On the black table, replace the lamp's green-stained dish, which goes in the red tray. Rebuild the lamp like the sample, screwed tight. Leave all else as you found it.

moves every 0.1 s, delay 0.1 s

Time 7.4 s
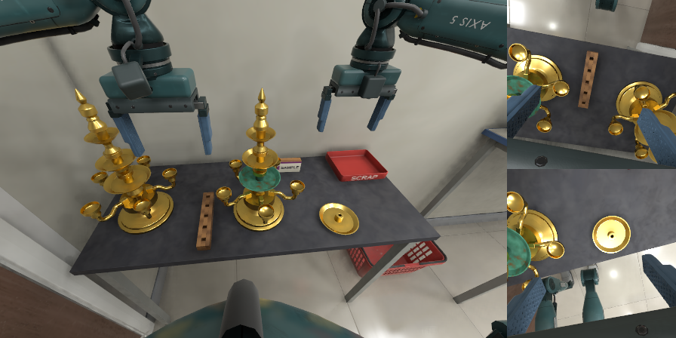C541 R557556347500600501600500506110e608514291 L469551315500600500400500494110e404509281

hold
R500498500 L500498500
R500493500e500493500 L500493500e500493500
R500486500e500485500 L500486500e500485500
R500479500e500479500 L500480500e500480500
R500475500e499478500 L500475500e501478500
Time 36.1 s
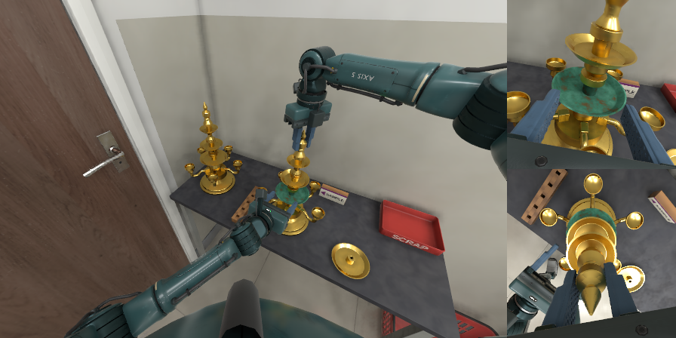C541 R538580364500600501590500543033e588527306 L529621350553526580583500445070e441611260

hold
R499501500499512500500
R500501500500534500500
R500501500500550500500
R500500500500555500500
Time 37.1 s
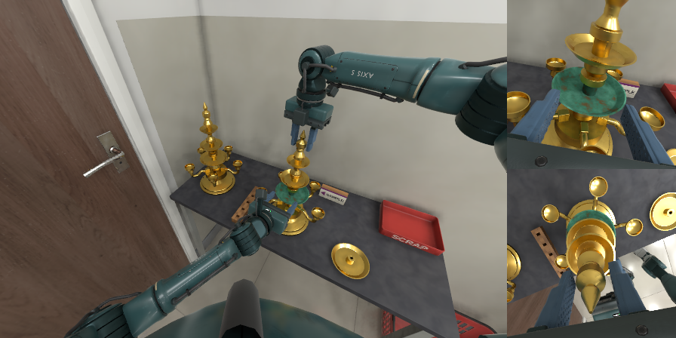C541 R538580364500600501570501429039e587525306 L529621350553526580583500445070e441611260

R500500500500555500500e498493499
R500500500501556500500
R500500499501556500500
R500501500500555500500
R500500500500555501500
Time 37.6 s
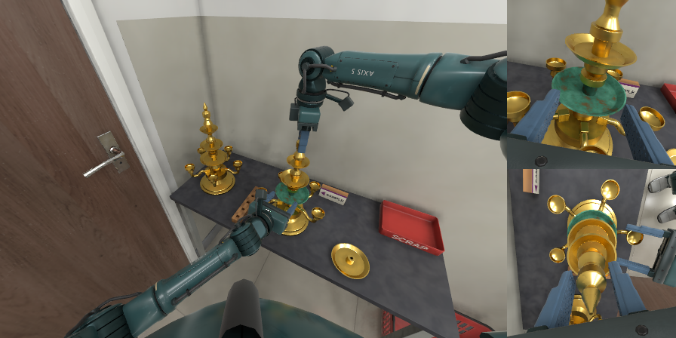C541 R538580364501600501465501406039e586522305 L529621350553526580583500445070e441611260

R500500500501556500500
R500500500501556500500e498492498
R500500500500556500500
R500500500500555500500
R500500500500555500500
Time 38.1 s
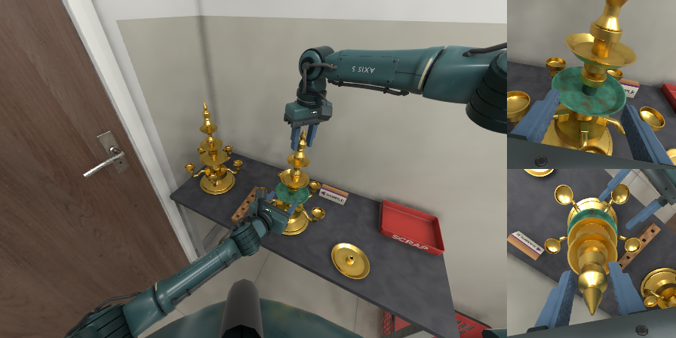C541 R538580364500600501402501481039e585519305 L529621350553526580583500445070e441611260

R500500500501555500500
R500501500501556500500
R499501500500556500500e496492498
R500500500500556500500
R500499500500556500500
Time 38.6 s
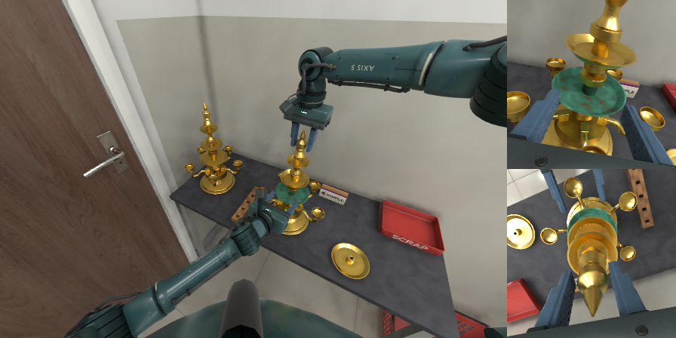C541 R538581364501600501433500574039e584516304 L529621350553526580583500445070e441611260

R500500499500556501500
R500500500501556500500
R500501500500555500500
R500501500500555500500e493491498
R500500500500543500500
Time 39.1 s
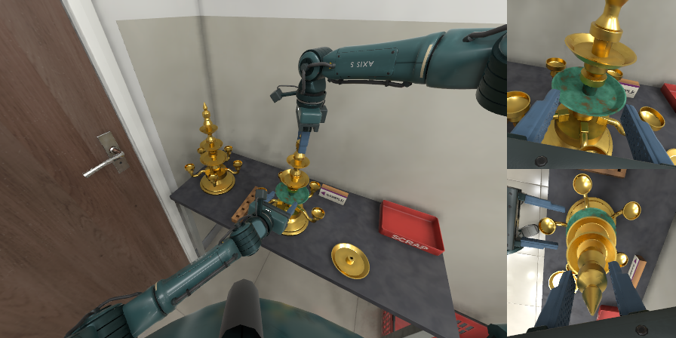C541 R538581364500600501528499596039e582512303 L529621350553526580583500445070e441612260

R500499500500521500500
R500500500500506500500
hold
R500500500500500500461
hold
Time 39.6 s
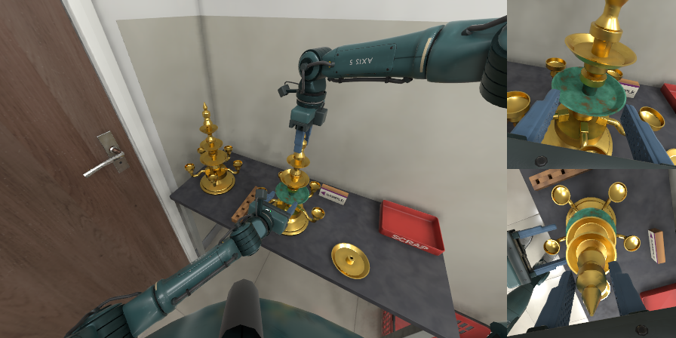C541 R538581364501600501555499583039e581511303 L529621350553526580583500445070e441611260

hold
hold
hold
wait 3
R500500500500477500500
R500500500500454500500
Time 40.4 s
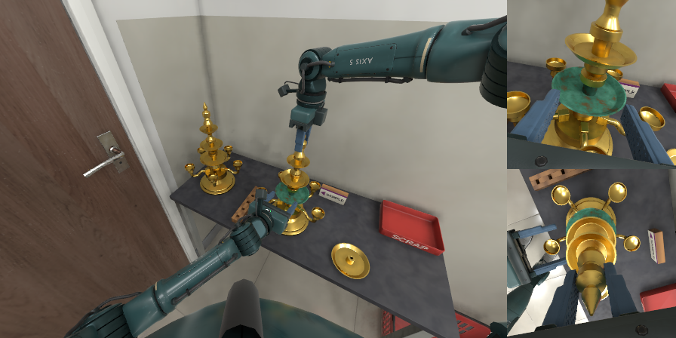C541 R538580364500600501555499583029e581511303 L529621350553526580583500445070e441611260

R500500500500444500500
R500499500500444500500
R500499499500444500500
R500499499500445500500
R500499499499445500500
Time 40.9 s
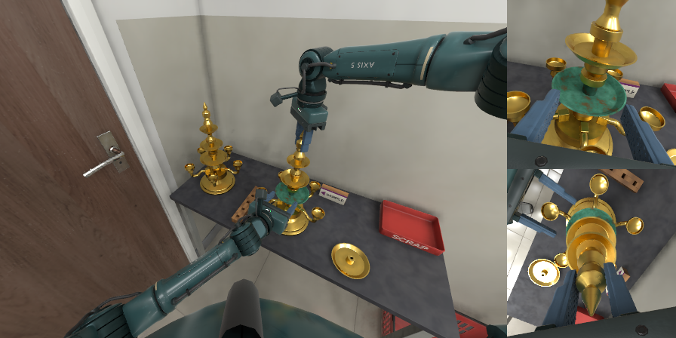C541 R538580364500600501456499590029e584516304 L529621350553526580583500445070e441611260

R500499499499444499500
R500499499500444499500e501503501
R500499499499444499500
R501499499499444499500
R501498499500444499500
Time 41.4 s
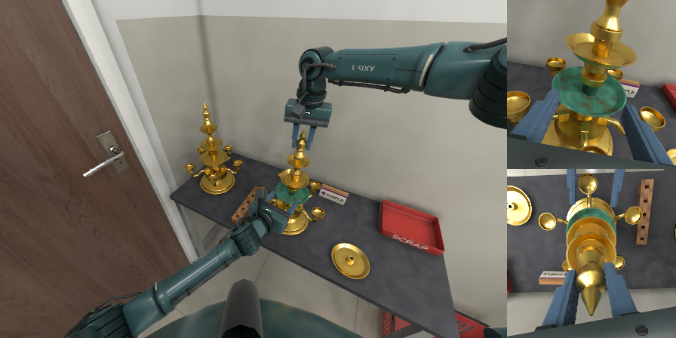C541 R538580364500600501402500519029e585518304 L529621350553526580583500445070e441611260

R501498499500445499500
R501498499500445499500
R501498499500444499500
R501498499500444499500e500500500
R502498499500444499500
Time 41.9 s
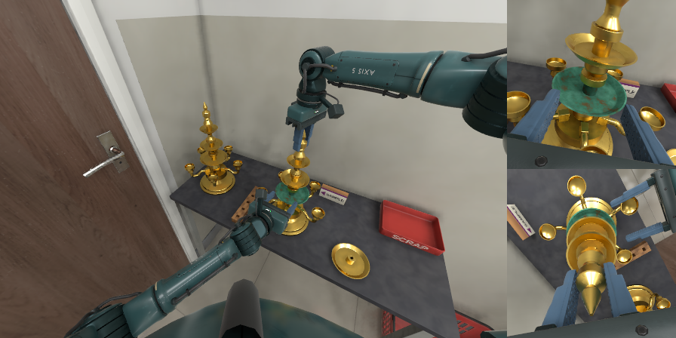C541 R538580364499600501433501426029e587522305 L529621350553526580583500445070e441611260

R502498499500444499500
R502498499500445499500
R502497499500445499500
R502497500500444499500
R502497500500444499500
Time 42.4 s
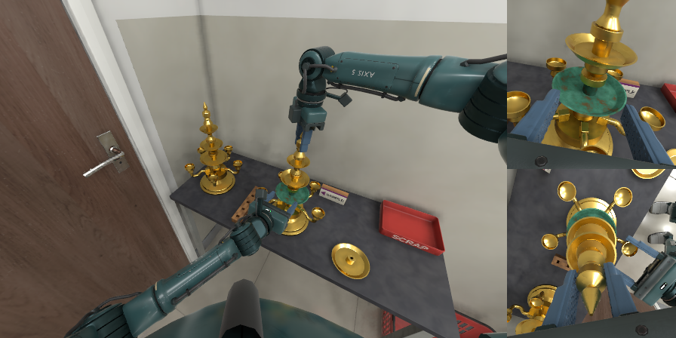C541 R538580364499600501529501404029e587524305 L529621350553526580583500445070e441611260

R502497500500445499500
R502497500500445499500
R502497500500445499500e499498500
R502497500500444499500
R501497500500444499500
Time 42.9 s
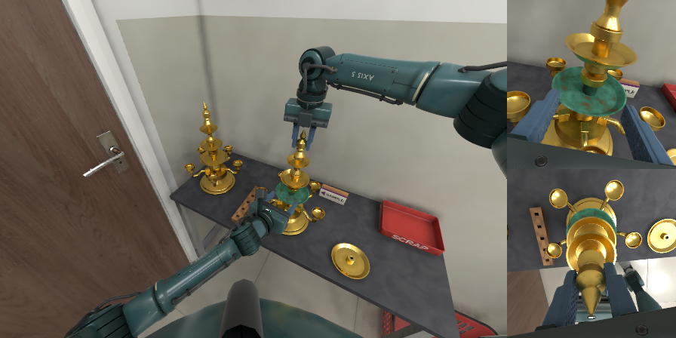C541 R538580363500600501597501474029e588526306 L529621350553526580583500445070e441611260

R501496500500448499500
R501496500500467499500
hold
R501497500501498499500
hold
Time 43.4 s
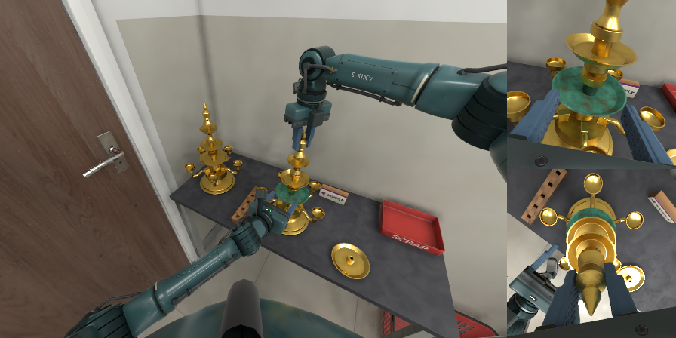C541 R538580363500600500590500543029e588527306 L529621350553526580583500445070e441611260

hold
R501497500501501499510
hold
R500497500
R499501500500500500500
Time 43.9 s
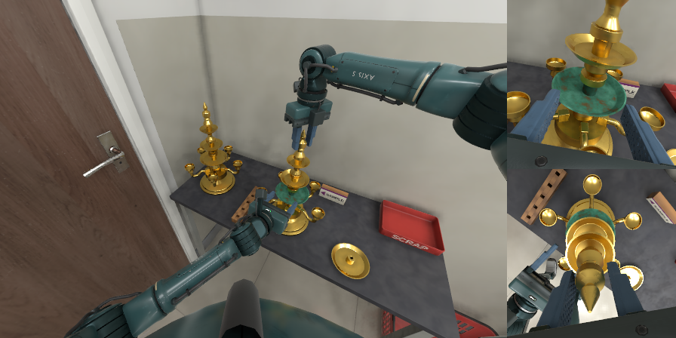C541 R538579364500600501590499543039e588527306 L529621350553526580583500445070e441611260

R499501500500503500500
R500501500500523500500
R500500500500544500500
R500500500500554500500
R500500500500555500500e499495499
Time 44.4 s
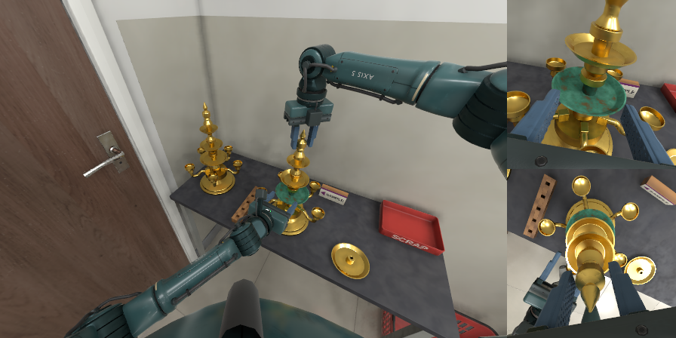C541 R538579364500600501599499512039e587527306 L529621350553526580583500445070e441611260

R500501500501556501500
R500500500501556501500
R500500500500556500500
R500500500500556500500
R500501500500555500500e498494499
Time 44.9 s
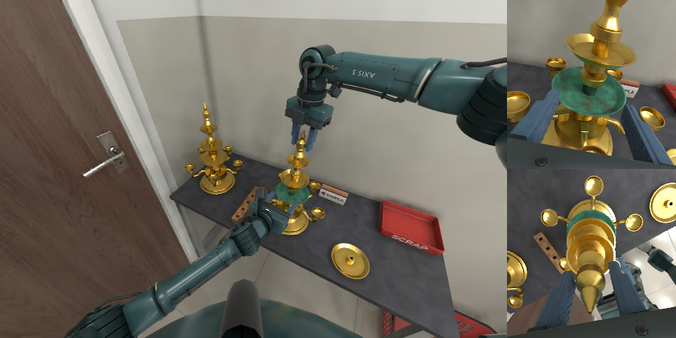C541 R538580364501600501554501416039e587525306 L529621350553526580583500445070e441611260

R500500500500555500500
R500500500501556500500
R500500500501556500500
R501500500501556500500
R500500500500556501500
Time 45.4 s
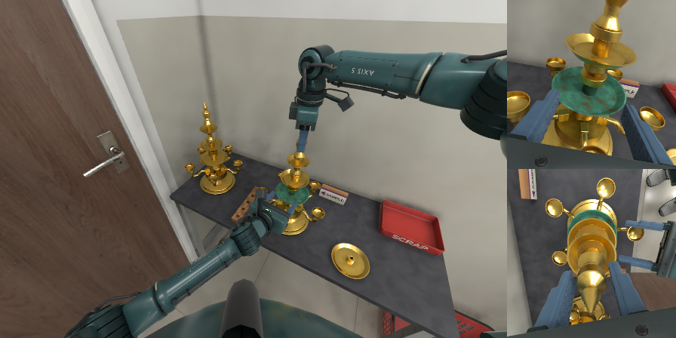C541 R538580364501600501456501410039e586522305 L529621350553526580583500445070e441611260

R499501500500555501500e498494499
R500501500500556500500
R500499500501556500500
R500500500501556500500
R500500500500556500500
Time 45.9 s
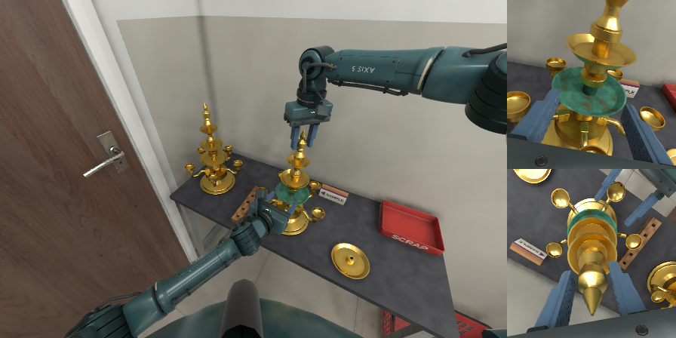C541 R538580364500600502400500491039e586519304 L529621350553526580583500445070e441611260

R499500500500556500500e495492499
R500500500500555500500
R500500499500555500500
R500501500500556500500
R500501500500555500500
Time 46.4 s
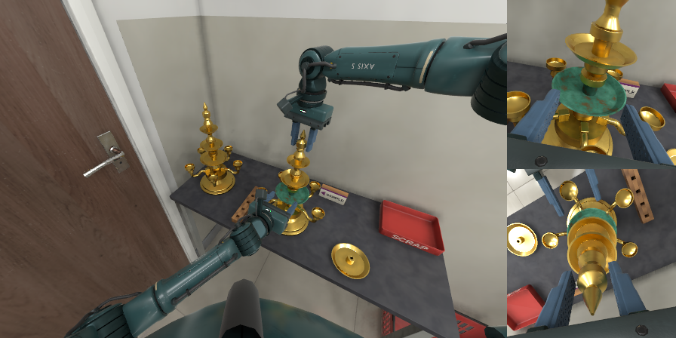C541 R538580364500600501441499581039e584516304 L529621350553526580583500445070e441611260

R500500500500555500500
R500500500501556500500e495490498
R500500500501556500500
R500500500500552500500
R500500500500533500500
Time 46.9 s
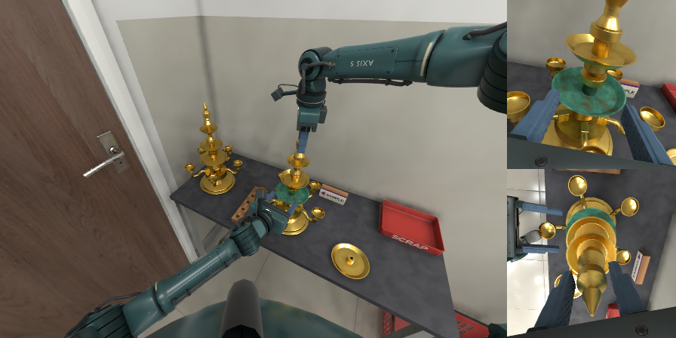C541 R538580364501600501537498593039e582512303 L529621350553526580583500445070e441611260

R500500500500512500500
hold
R500500500500500500461
hold
hold
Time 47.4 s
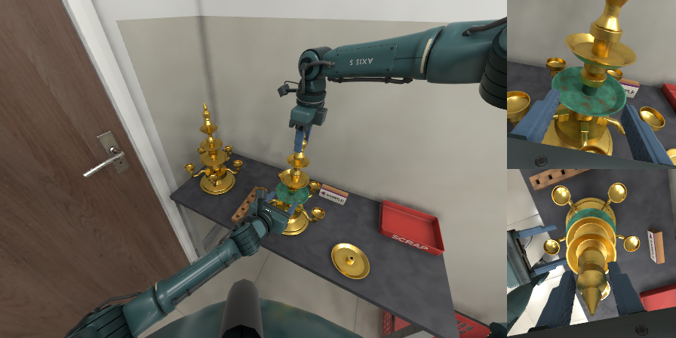C541 R538580364501600501555499584033e581512303 L529621350553526580583500445070e441611260

hold
hold
hold
R500500500500478500500
R500500500500456500500
R500499500499447500500
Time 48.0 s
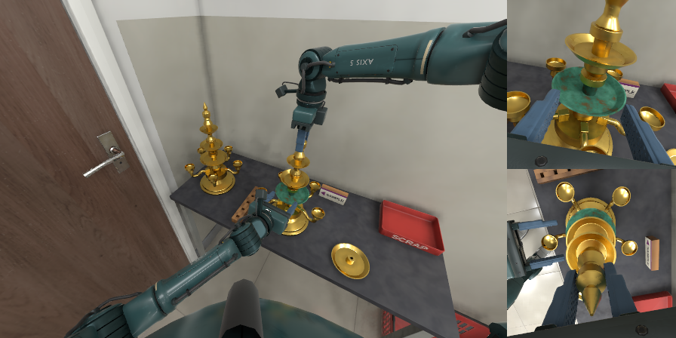C541 R538580364501600501536498593029e582512303 L529621350553526580583500445070e441611260

R500499499499447500500
R500499499499447500500
R500499499499447500500
R500499499499447500500
R500498499499447499500e501503500
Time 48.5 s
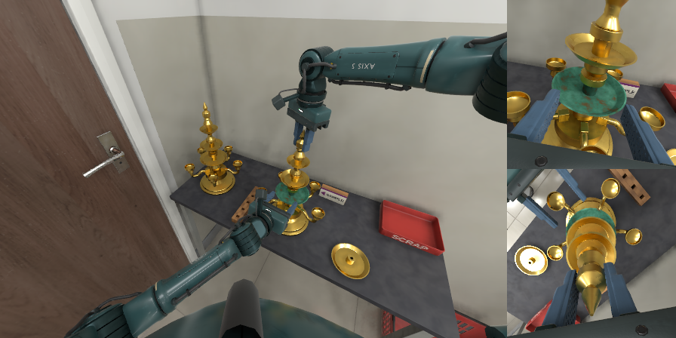C541 R538580364500600502435499576029e585517304 L529621350553526580583500445070e441611260

R500498499499446499500
R500498499499446499500
R501498499499447499500
R501498499499447499500
R501497499500447499500
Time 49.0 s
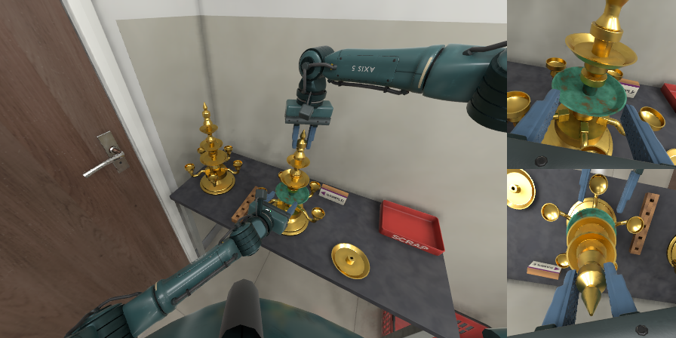C541 R538580364500600501401500489029e586520304 L529621350553526580583500445070e441611260

R501497499500447499500
R501497499500447499500e500500500
R501497499500450499500
R501498499499468499500
R501500499499488500500
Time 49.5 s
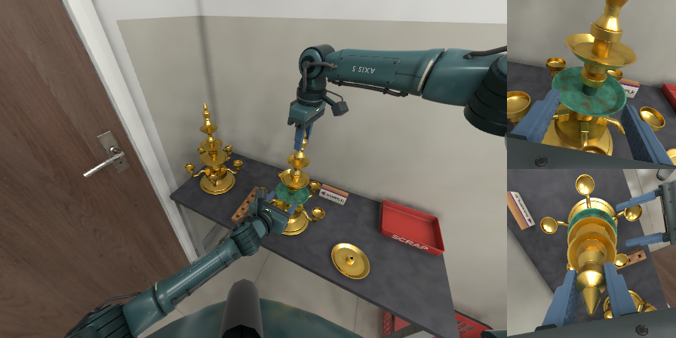C541 R538579364500600502441501419029e586521305 L529621350553526580583500445070e441611260

hold
hold
R503488499500502500500
R506478498500503500500
R512480495500507500500
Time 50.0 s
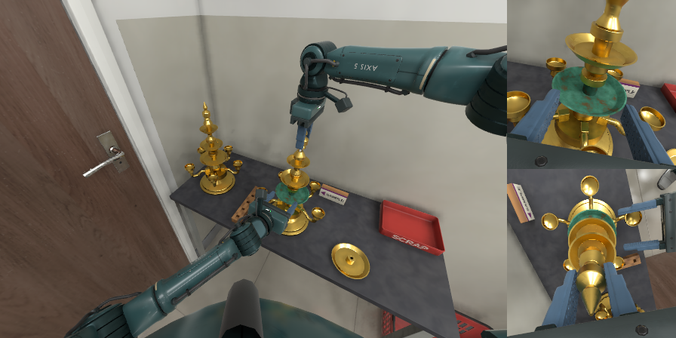C541 R539575363500600501444501417029e587520304 L529621350553526580583500445070e441611260

R519490493499511500500
R526497491499515500500
R531499489500518500500
R532500487500519500500
R531502487499518500500
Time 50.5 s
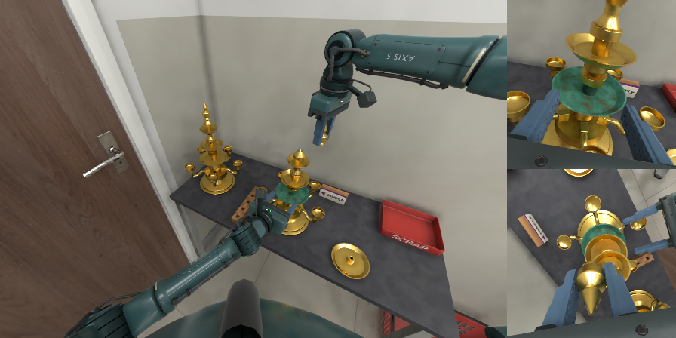C541 R551572359500600501425501433029e596518300 L529621350553526580583500445070e441611260

R531508488499518500500
R530513489500519500500
R529519489500519500500
R528525489499518500500e520507486
R527531489499518499500
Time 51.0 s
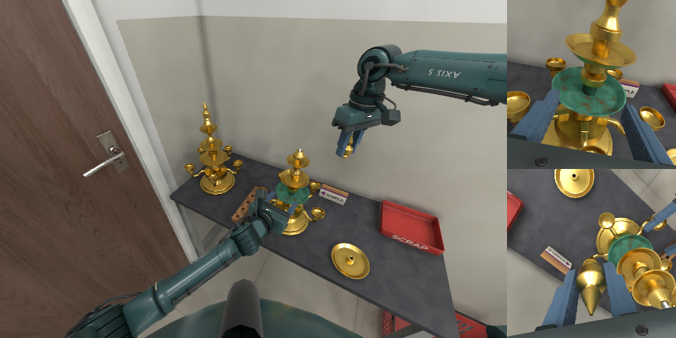C541 R569581353500600500406500466029e612521290 L529621350553526580583500445070e441611260

R527535489500519499500
R526538489500519500500
R526539490500518500500
R526539490500518500500
R526539490500519500500
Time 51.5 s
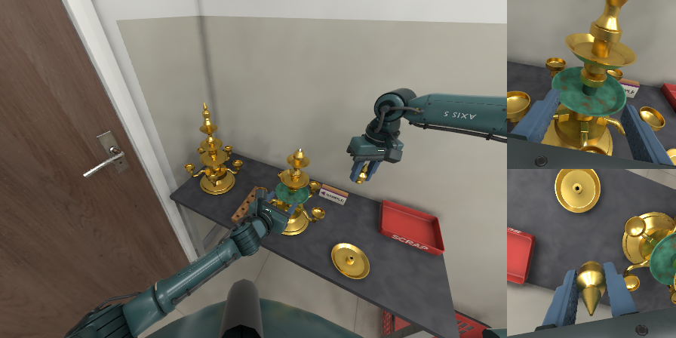C541 R583601348500600500400500500029e621529284 L529621350553526580583500445070e441611260

R526539490500518500500
R526538490500518499500e509513491
R526538490500519499500e508512491
R526539490501519500500e508518492
R525543491500518500500e507521492
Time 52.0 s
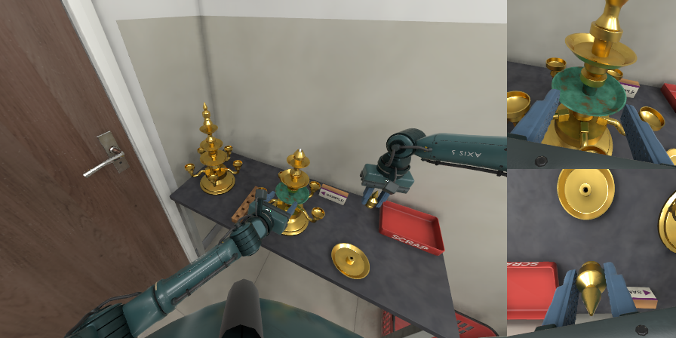C541 R598623343500600500406500534029e626537279 L529621350553526580583500445070e441611260

R522545492500518500500e501520498
R517548493500516499500
R512550495501514499500
R508552497501512499500
R503550499500511500500
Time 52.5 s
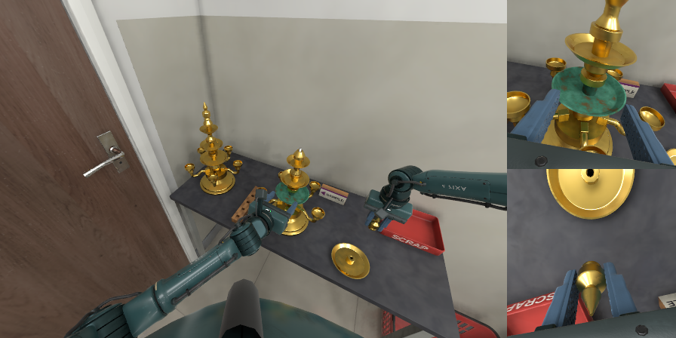C541 R606649340500600500419500559029e624549282 L529621350553526580583500445070e441611260

R500541500500508500500
R500530500501505500500
R500519500
R500512500
R500506501
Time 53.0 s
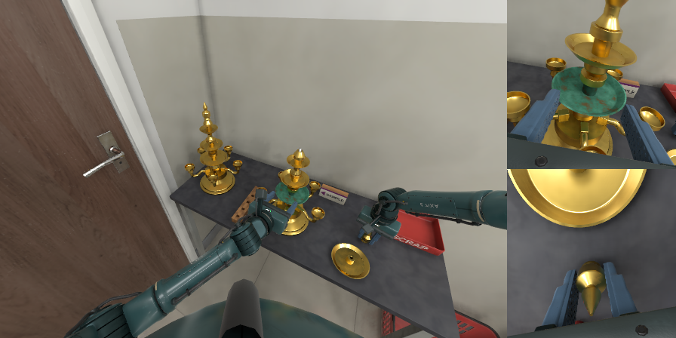C541 R606664340500600500424500566029e619558285 L529621350553526580583500445070e441611260

hold
hold
hold
R500502500500500500521
hold
hold
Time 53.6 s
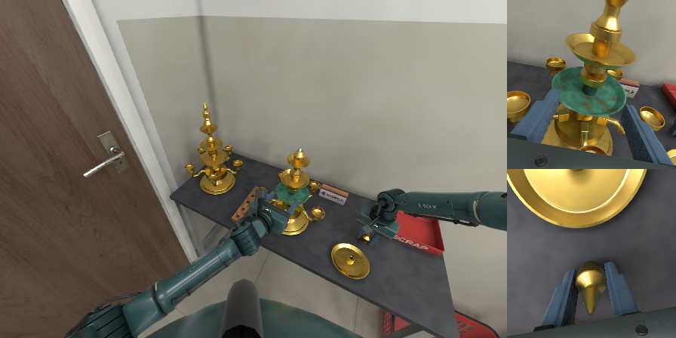C541 R606665340500600500425500566040e618559286 L529621350553526580583500445070e441611260

hold
hold
hold
R500493500 L504501506500500500486
R500482500 L511502516
R500471500 L517503525
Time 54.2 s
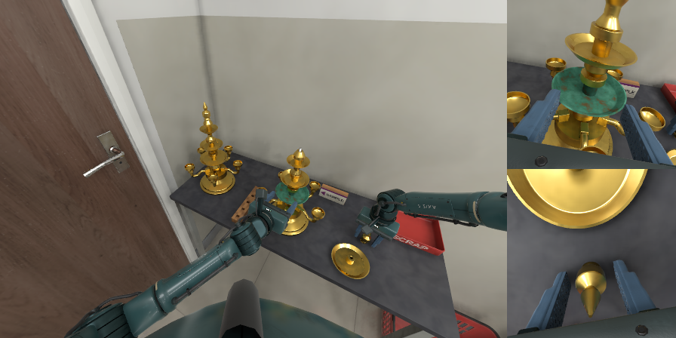C541 R606663340500600501424500566050e620557285 L531621352553526580583500445060e444611262

R500463500e512477492 L521504530
R499462500e511476491 L520503529
R499467500 L515502523
R500477500 L509501515
R500490500 L504500506
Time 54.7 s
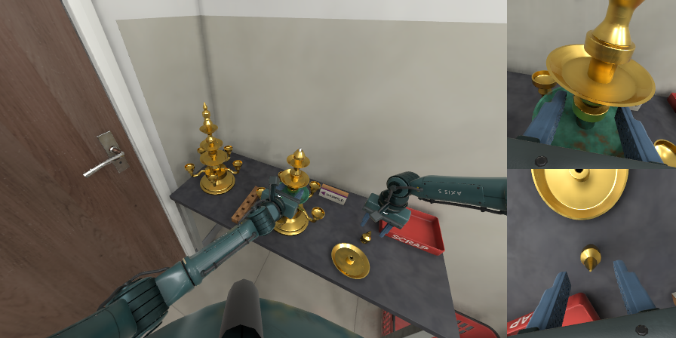C541 R606646340500600501425500566050e624547281 L539623365553526580583500445056e454606270

hold
R499500500
L499501500500500500460
L500500500500500500460
L500500500500500500460
L500500500
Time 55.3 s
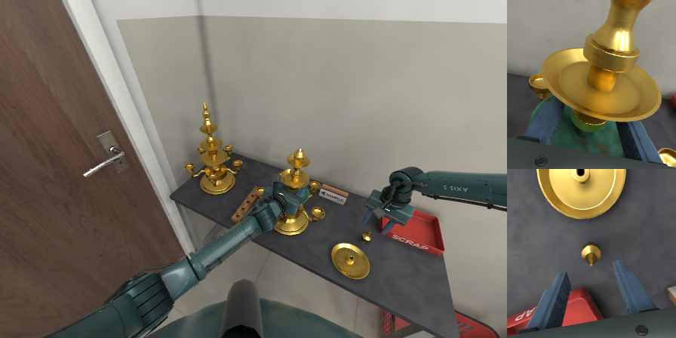C541 R606644340500600500425500566050e625546280 L540623367553526580583500445056e456605272

hold
L500500500500500500460
L500500500500500500460
L500500500500500500490
L500500500500500500490
L500500500500500500490
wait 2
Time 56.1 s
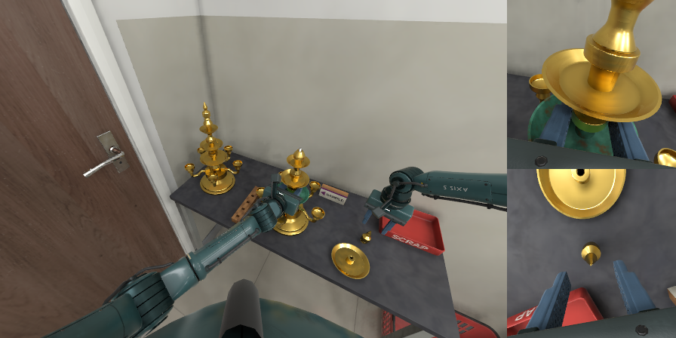C541 R606644340500600500424500566050e625546280 L540623367554526580583500445038e456605272

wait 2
L501492500
R499499500500500501500 L501481500
R490495502502501505500 L501465500501500500490
R480491504504502510500 L502453500502500499490
R473487506506503514500 L501450500501500499490e493488514
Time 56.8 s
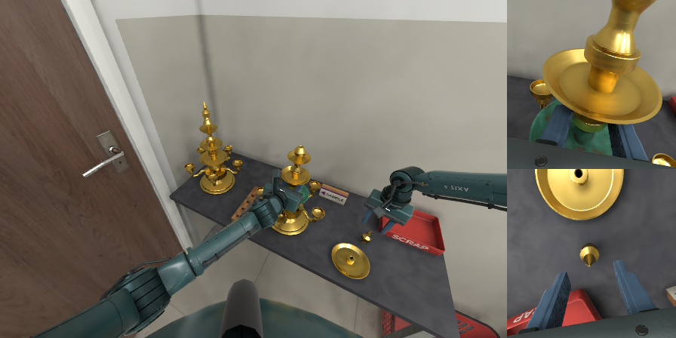C541 R604643340497600501425497566050e626546279 L540617366553527580584500445037e453603274

R469486507507503517500 L501450500
R467484508508504518500 L500449500
R467484508507504518500 L500447500
R468483508507504518500 L500448500
R468482508507505518500 L500450500e501483515
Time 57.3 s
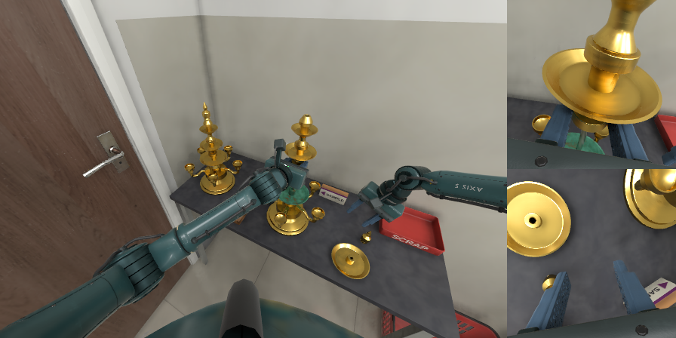C541 R588636344468594514434468568050e629547275 L540592367553527580584500445037e450595283

R469481507507506518500 L498458501e502486512
R470480508507506517500 L496464501
R471479508506507517500 L488475503501498500500
R472479508506508517500 L478484506501497500500
R474478508505509517500 L465490510501495499500
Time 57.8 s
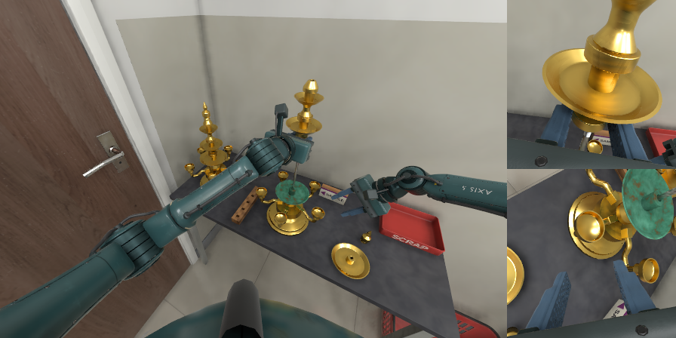C541 R570624348441575530459440569050e631550270 L537572367551527581584500446037e447587290

R475478508505509517500 L455492512501494499500
R477478508504510516500 L450494513501493499500e472503494
R479479507503511516500 L451494513501493500500
R482480508503512515500 L461495510500494500500
R484482507502512515500 L472496507500496500500
